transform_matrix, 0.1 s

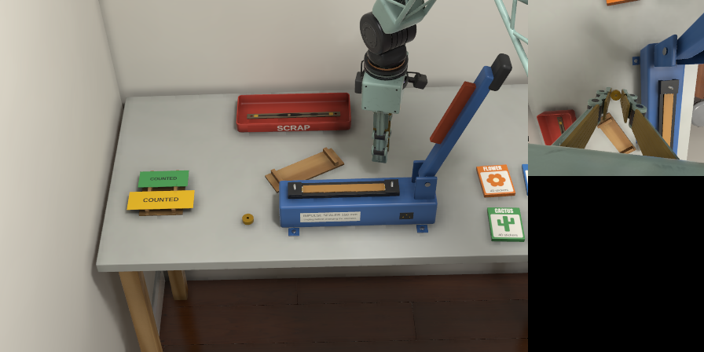R 381 -678 83, 0 -2 -100, 22 97 -2, 25. Base. Camera 553 740 1486, 5 -69 -72, -100 -1 -5
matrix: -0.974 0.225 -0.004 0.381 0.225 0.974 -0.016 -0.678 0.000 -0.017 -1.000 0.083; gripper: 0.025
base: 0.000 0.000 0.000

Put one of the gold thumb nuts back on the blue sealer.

matrix: -0.998 -0.065 -0.006 0.380 -0.065 0.998 -0.011 -0.669 0.007 -0.011 -1.000 0.102; gripper: 0.019
